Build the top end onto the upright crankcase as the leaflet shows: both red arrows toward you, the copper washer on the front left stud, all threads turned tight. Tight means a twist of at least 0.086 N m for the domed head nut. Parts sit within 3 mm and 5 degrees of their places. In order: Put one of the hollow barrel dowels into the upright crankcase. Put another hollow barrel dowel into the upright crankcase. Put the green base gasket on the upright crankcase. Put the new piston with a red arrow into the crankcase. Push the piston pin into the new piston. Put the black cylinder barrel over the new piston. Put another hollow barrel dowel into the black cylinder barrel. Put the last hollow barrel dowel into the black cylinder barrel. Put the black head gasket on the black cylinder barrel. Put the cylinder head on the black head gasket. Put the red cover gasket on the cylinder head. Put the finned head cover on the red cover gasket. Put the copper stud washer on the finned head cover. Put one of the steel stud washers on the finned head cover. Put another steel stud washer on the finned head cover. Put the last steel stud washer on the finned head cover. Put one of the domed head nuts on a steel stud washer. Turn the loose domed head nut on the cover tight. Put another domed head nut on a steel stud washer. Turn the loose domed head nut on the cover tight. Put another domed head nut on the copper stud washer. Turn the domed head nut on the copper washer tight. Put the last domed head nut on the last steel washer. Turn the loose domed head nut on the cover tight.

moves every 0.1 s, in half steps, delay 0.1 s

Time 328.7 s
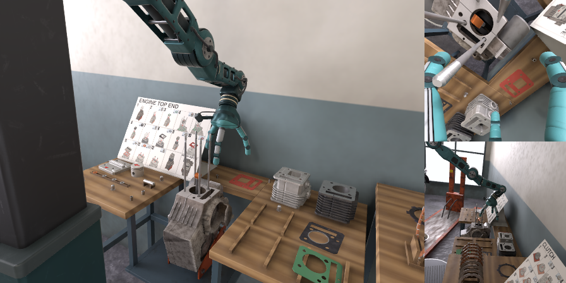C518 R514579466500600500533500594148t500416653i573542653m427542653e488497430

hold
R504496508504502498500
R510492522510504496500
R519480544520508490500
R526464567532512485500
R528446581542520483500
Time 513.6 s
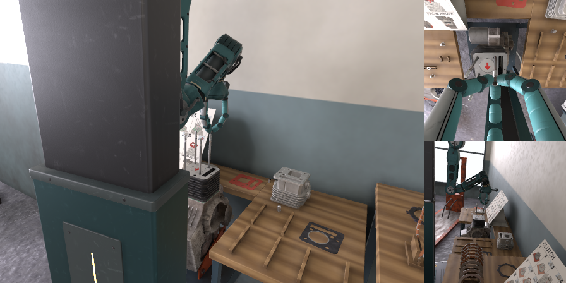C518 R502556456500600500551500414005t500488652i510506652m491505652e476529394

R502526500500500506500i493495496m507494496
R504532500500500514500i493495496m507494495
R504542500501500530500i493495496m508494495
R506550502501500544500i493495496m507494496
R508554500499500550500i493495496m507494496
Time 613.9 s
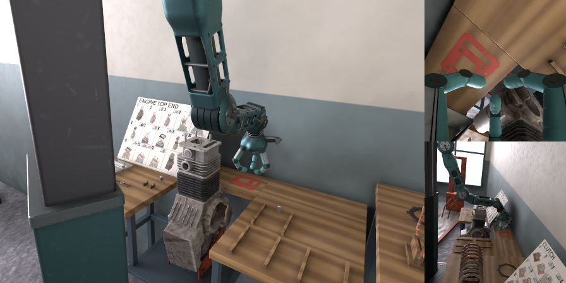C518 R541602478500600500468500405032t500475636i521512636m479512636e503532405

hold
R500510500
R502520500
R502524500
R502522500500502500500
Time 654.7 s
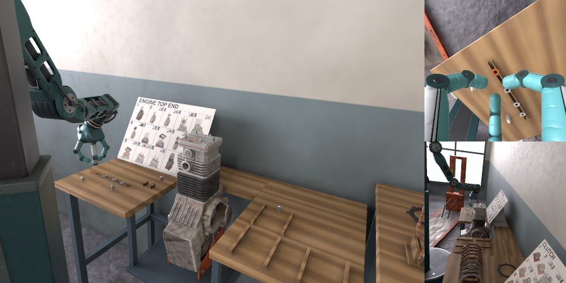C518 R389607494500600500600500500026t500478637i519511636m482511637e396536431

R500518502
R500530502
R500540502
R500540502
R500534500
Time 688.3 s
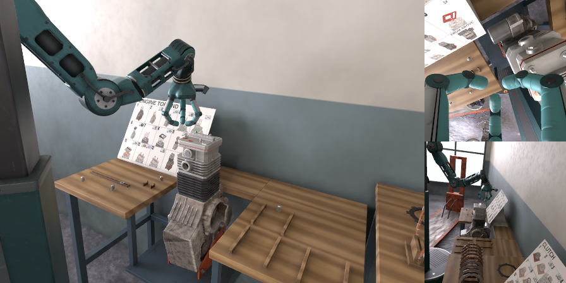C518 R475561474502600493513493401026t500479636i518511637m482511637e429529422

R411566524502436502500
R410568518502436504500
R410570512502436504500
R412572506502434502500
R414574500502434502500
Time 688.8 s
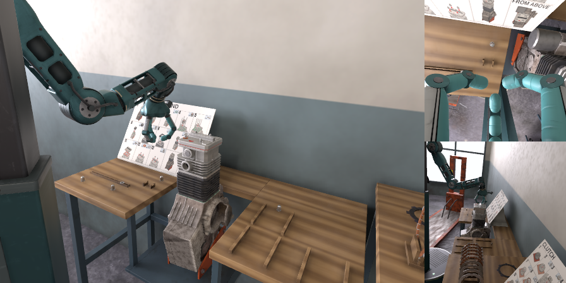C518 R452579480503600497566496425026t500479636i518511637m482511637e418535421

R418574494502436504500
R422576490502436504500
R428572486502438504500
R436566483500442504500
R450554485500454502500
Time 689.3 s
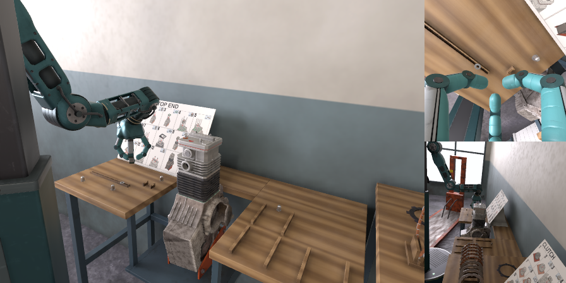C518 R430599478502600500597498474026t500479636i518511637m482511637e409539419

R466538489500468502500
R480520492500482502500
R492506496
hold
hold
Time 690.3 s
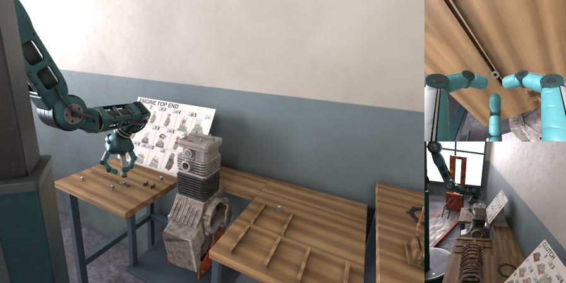C518 R422610476500600500600500499026t500479636i518511637m482511637e407539420

R500538500
R500532500
R500522500
R500514500
R500506500
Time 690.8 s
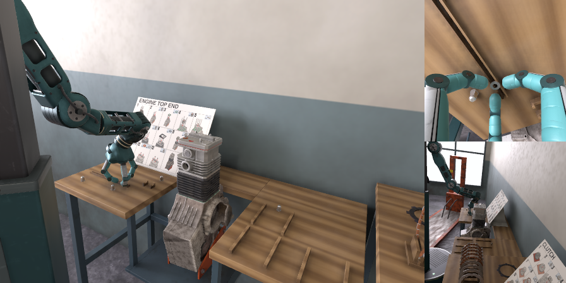C518 R422618476500600500600500499026t500479636i518511637m482511637e408538422

hold
hold
Rt500505501i495497500m504498501
hold
Rt500505501
R500502500t500504500i495497500m504498500
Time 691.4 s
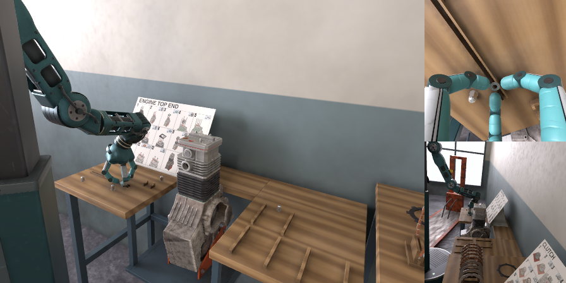C518 R422618476500600500600500499019t500483636i515509637m484509636e409538422

Rt500504500i495497500m504498500
Rt500504500i495497500m504498500
Rt500501500i498499499m502499500
Rt500500499i498499497m502499498
hold
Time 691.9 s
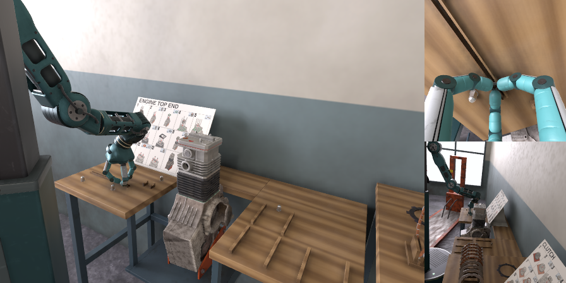C518 R422618476500600500600500499010t500487637i511506638m488507637e409538422

Ri498499498
R500500500m501499500
R500496500
R500488500
R500478500m501499499
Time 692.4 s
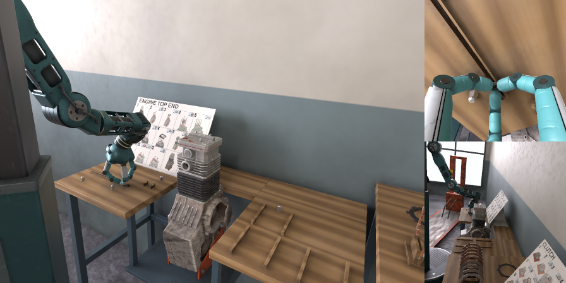C518 R422618476500600500600500499010t500486636i511506636m488507636e409538422

R500468500
R498458500i499499500
R498458500
R500466500
R500480498
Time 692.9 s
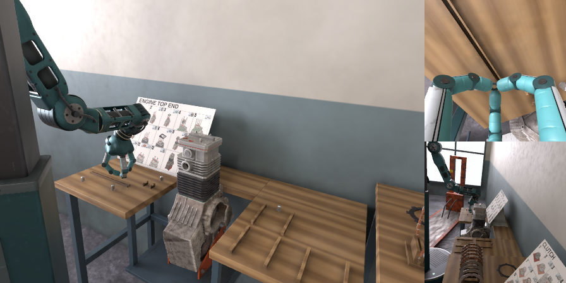C518 R422610476500600500600500499010t500486636i511506637m488507636e407539420

hold
hold
hold
R510494508506494498500m502499499
R520488516512488494500
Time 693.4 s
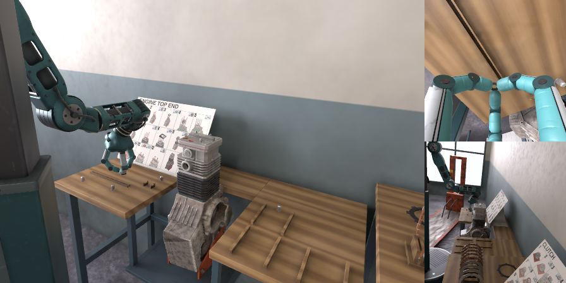C518 R422607475500600500600500499010t500486636i510506637m488507636e407539419

R537478529522480488500
R551468539530472481500
R563454545533462477500
R569446546535456473500
R567440544535454471500
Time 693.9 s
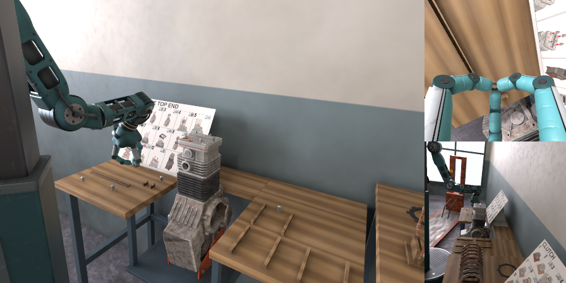C518 R433600484510597521597486519010t500486636i511506637m488507636e409539419

R563438543533452469500
R559434537529450467500
R555432531527450467500
R551432525523450467500
R548434519521448466500
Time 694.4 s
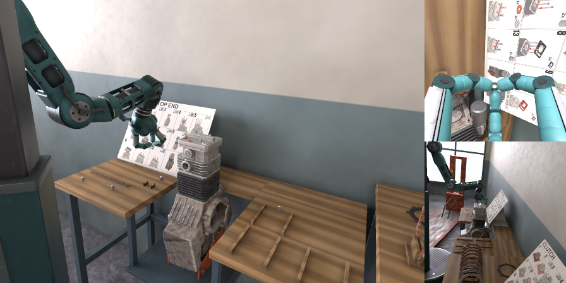C518 R449583495517582554573452549010t500486636i511506637m488507636e413537420

R542436513517446466500
R540438507513446466500
R538440501509446464500
R536444493505446464500
R534448485501446464500i499499499
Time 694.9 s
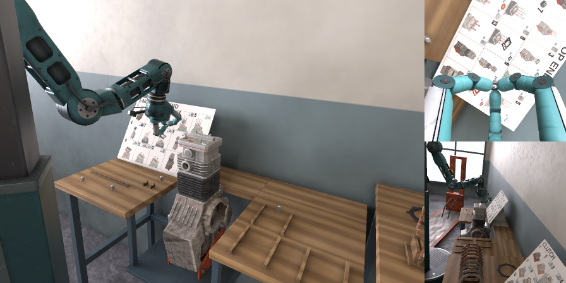C518 R461566499509569572527428565010t500486636i511506637m488507636e418535422

R534454479497446464500
R531460471493446464500
R531462465491446464500
R533466457487446466500
R535472451481446466500
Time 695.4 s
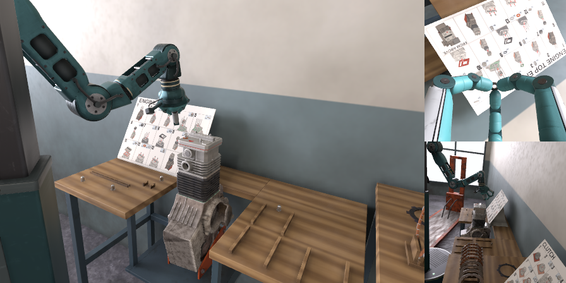C518 R469555492496570571471431566010t500486636i511506637m488507636e424532422

R537476443477448467500
R537482435473448469500
R540488427469450471500
R542498421467452471500
R544506415463454473500
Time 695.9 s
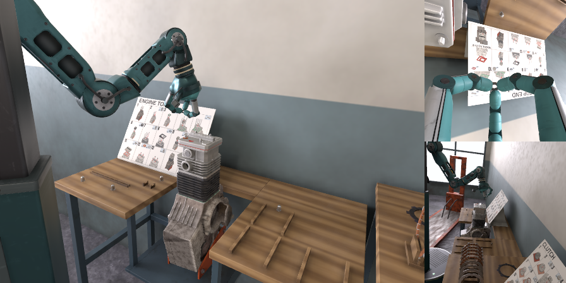C518 R479549476488585551426458552010t500486636i511506637m488507636e430529422

R544516411459456475500
R544522407457458477500
R542528407458462479500
R534530421464470485500
R525528441472478489500
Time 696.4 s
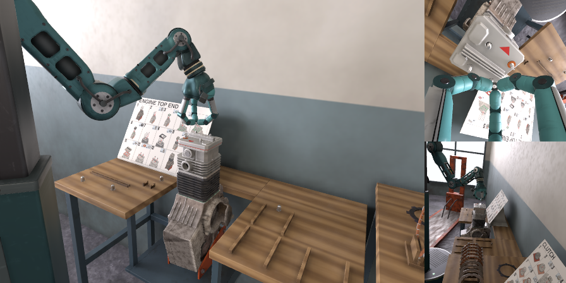C518 R491554452495599514404492527010t500486636i511506637m488507636e430531417

R513522466484488494500
R506514486492496496500
R502508496
hold
R498500500500500500500
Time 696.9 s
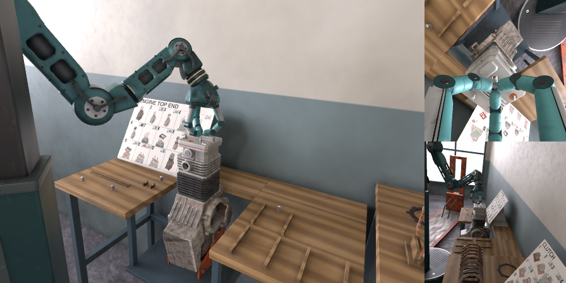C518 R495559443500600500402500517010t500486636i511506637m488507636e429533415

hold
hold
R500504500
R498508500
R498514500504498500500
R498516500508498498500
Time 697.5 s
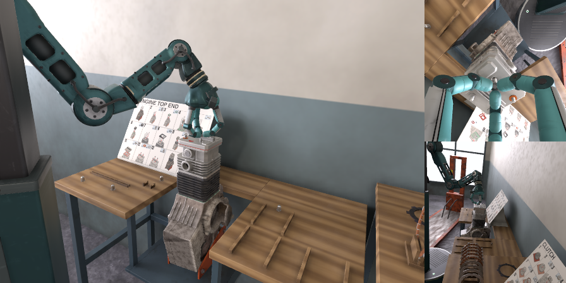C518 R494560443500600500402500517010t500486636i511506637m488507636e428533415

R498512498510500494500
R498508498512500494500
R498504500508500496500
hold
hold
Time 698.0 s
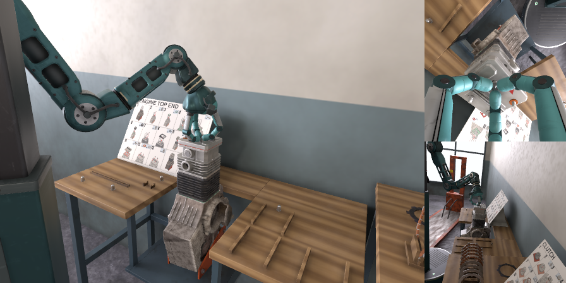C518 R494562443504600508401503517010t500486636i511506637m488507636e425536411

hold
R500500500i500499500m501499499
Rm499500500
Rt500499500i501501500
Rt500498500i502501500m498501500
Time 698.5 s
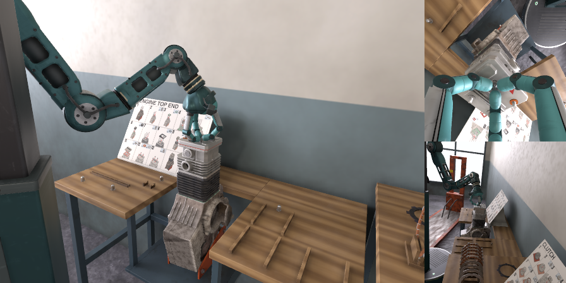C518 R494562443504600508401503517010t500486636i511506637m488507636e425536411

Rt500497500i503502500m497502500
Ri504502500
Rt500498500
hold
R500498500
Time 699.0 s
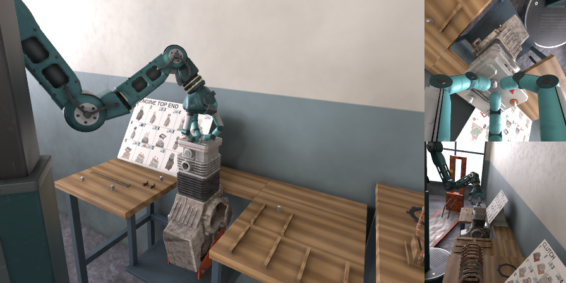C518 R494562443504600508401503517018t500483636i515508637m485509636e425536411

R500492500
R500480500
R500464500
R500456500
R500460500
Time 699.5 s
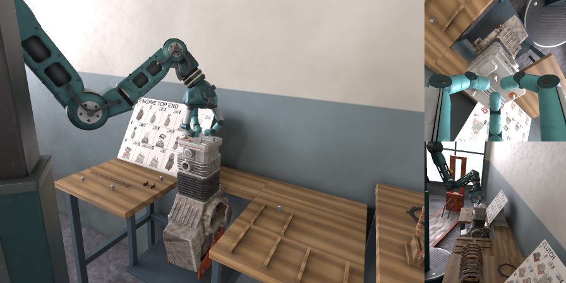C518 R494557443504600508401503517019t500482636i515509637m485509636e426535412

R500472500
hold
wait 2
Rt500500501m499500501
Rt500492507i507504506m493504507
Rt500473516i524514516m476514516
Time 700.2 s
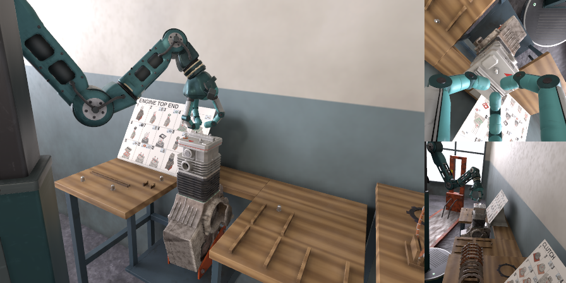C518 R494552443504600508401503517019t500482636i515509637m485509636e428533413

Rt500451517i541524517m459524517
Rt500450509i548528509m452528509
Rt500462500i533519501m468519501
Rt500480497i519511497m481511497
hold
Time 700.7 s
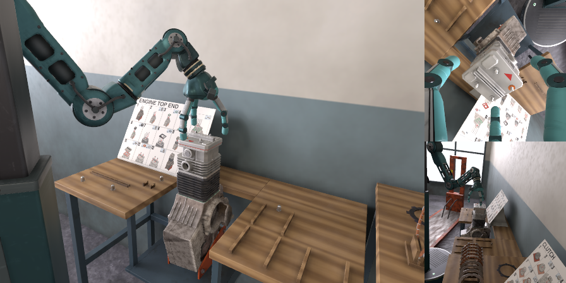C518 R494552443504600508401503517135t500424655i566538655m434538655e428533413

hold
hold
hold
R496484506500498500500t500506500i498499500m503498500
R492468516500494500500t500512500i493496499m508496499
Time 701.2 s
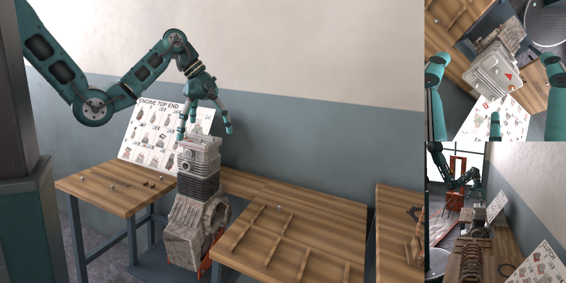C518 R494552443504600508401503517148t500416652i573542653m427542653e428533413

R483452536498486500500t500512499i490494499m510494499
R471452555498478502500t500509499i491495499m509495499
R458476571496472502500t500506500i491495500m510494500
R448512581496468502500t500504500i490494500m510494500
R440550585496466502500t500505500i489494500m510494500
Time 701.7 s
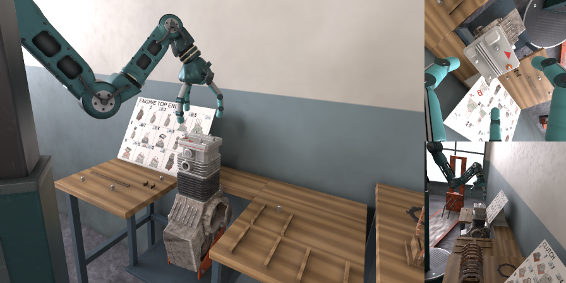C518 R489543454502600507400502502122t500431652i560535652m440535652e430530420

R436576583496466500500t500505500i490494500m510494500
R432590580496466500500t500507500i490494500m510494500
R432594574498466500500t500508500i490494500m510494500
R435598565498468500500t500509500i490494500m510494500
R441606555498472500500t500509500i490494500m510494500
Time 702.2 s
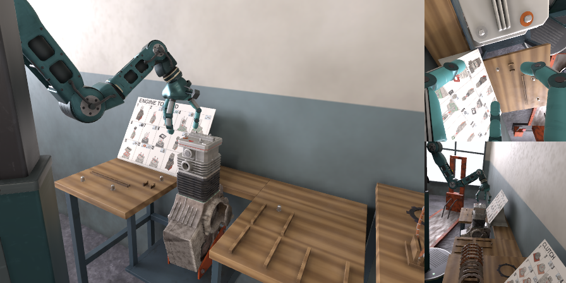C518 R472562475500600502404501472092t500440652i545526652m456526652e417535423

R451616545498478500500t500509500i490494500m510494500
R459622537500482500500t500510500i490494500m510494500
R467620527500486500500t500512500i489494500m511494500
R474608519502490500500t500512500i489494500m511494500
R482580510502494500500t500512500i490494500m510494500
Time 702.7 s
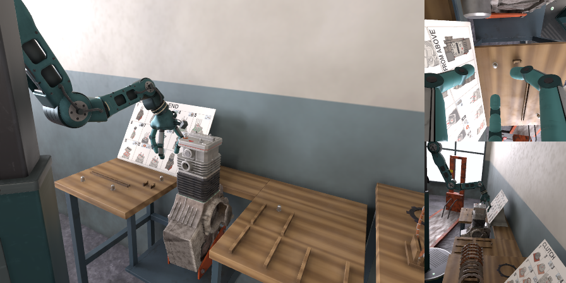C518 R459592486500600499412499453058t500456652i530517653m471517653e409538422

R486552504502496500500t500512500i495497500m505497500
R494524502t500512500i496498500m504498500
R498508500t500503500i498499499m502499499
Rt500507497i487492494m513493494
Rt500502500i499500500m501500500
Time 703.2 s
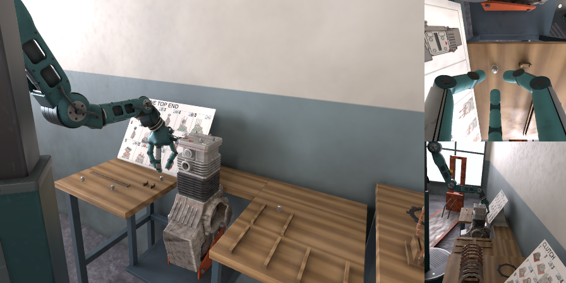C518 R456605488499600500413500450032t500473652i520512653m480511653e408538422

Rt500503500
R500502500t500501502
R502510500t500506498i493496497m507496497
R502518500t500514493i481489489m519489489
R502530500t500500501i502501501m498501501
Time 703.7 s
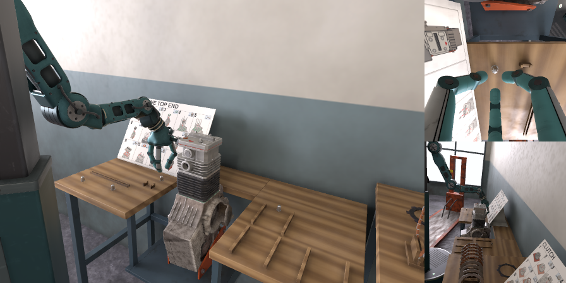C518 R456605488500600500413500450024t500478652i517510652m483510652e408538422

R502540500t500495503m491505504
R502540500
R502534500
R500524500500500498500
R500514500
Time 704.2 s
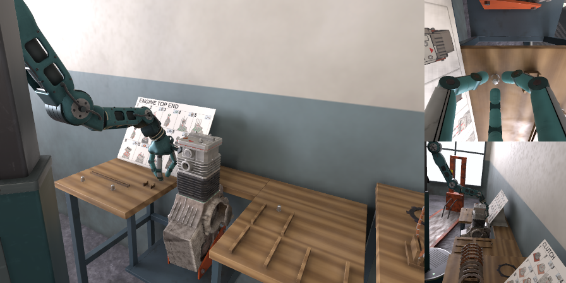C518 R457614488499600500413500450026t500478652i518511652m482511652e410536424

hold
hold
hold
Rt500505500i496497500m504498500
hold
Rt500505500i495497500m504498500
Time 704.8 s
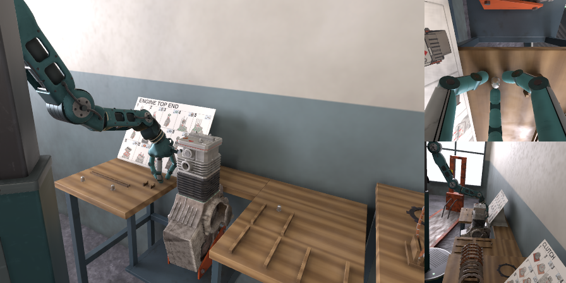C518 R457616488500600500413500450026t500479652i518511653m482511652e410536425

Rt500505500i495497500m504497500
Rt500505500i495497500m504498500
Rt500505500i495497500m504497500
Rt500505500i495497500m505497500
Rt500503498i496498497m504498497
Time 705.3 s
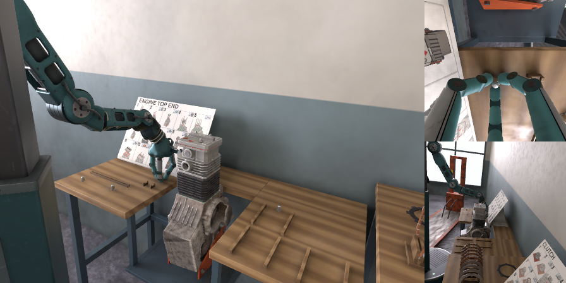C518 R457616488500600500413500450012t500487653i512507653m487508653e410536425

Rt500505496i492495494m508495494
Rt500508495i488493492m512493492
Ri489494494m511494494
hold
hold
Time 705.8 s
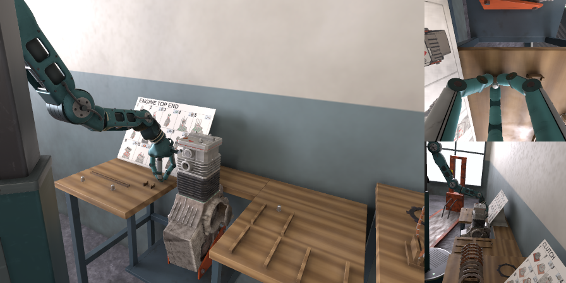C518 R457616488500600500413500450009t500488652i511506652m488507652e410536425

R500496500
R500488500
R500478500
R500468500
R500458500
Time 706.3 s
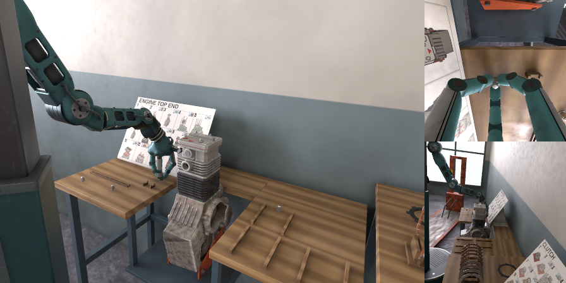C518 R457614488500600500413500450009t500488652i511506652m488507652e409537424

R498458500
R498468500
R500480500
R500492500
hold
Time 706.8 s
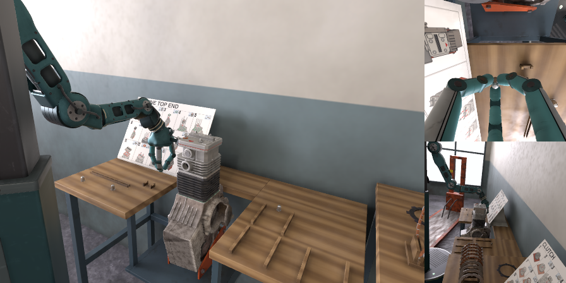C518 R456605488500600500413501450009t500488652i511506652m488507652e408538422

hold
R500482500
R502462500
R502436502
R500422500
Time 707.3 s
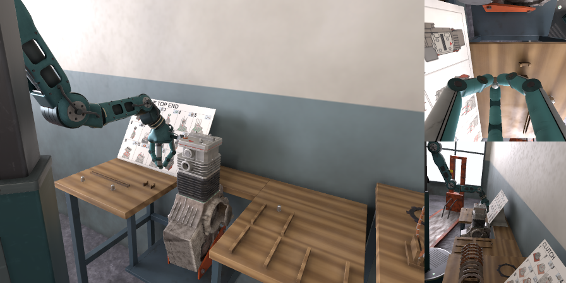C518 R457601488500600500413500450009t500488652i511506652m488507652e408538422

R498428500
R498448498
R500472500
hold
R500500500
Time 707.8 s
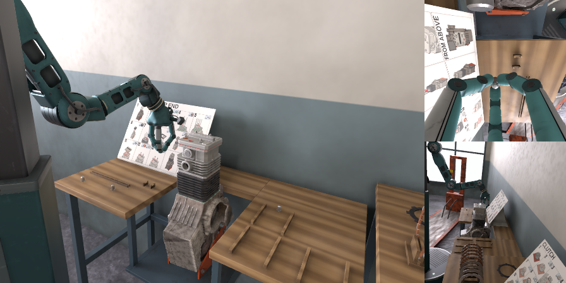C518 R456586488500600500413501450009t500488652i511506652m488507652e408538422

hold
hold
R500490500e502490502
R500474500e502474502
R500458500e502460502
R500448500e502454502
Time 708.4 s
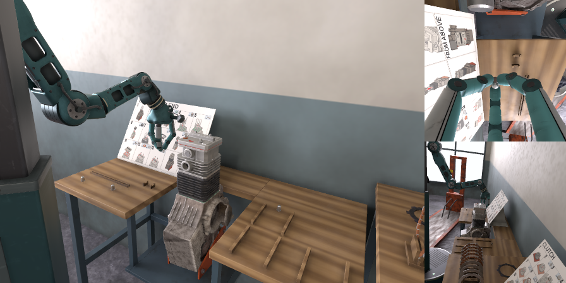C518 R457584488500600500413500450009t500488652i511506652m488507652e408536422

R500446500e502454502
R500450500e502454502
R500458500e500456500
R500470500e500458500
R500484500e500472500
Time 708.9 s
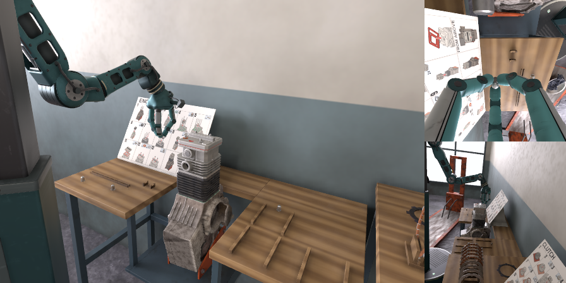C518 R457571488500600500413500450009t500488652i511506652m488507652e408524422

hold
hold
R500500500
hold
B499500500
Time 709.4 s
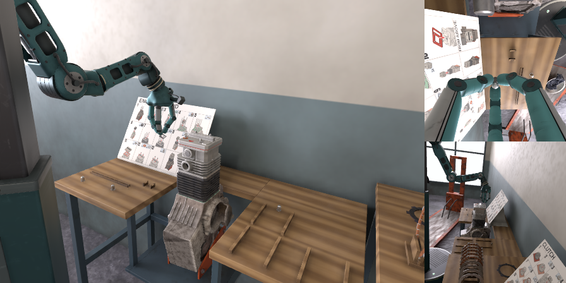C518 R457569488500600500413500450009t500488652i511506652m488507652e408520422

B491500500
B476500500
B460500500
B449500500
B445500500
